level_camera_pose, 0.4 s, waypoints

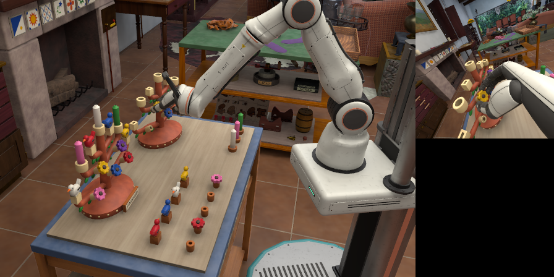R -160 689 1357, -71 58 39, 47 -3 88, 30, tips 21 40 176, 34 90 178, 9 92 178, -14 60 80, -31 59 72. Base. Camera 879, 1 52 85, 100 -3 0
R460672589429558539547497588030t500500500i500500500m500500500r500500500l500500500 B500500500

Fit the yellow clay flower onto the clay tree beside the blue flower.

R459673590429558539547497588015t502524493i498487496m500487496l501500500
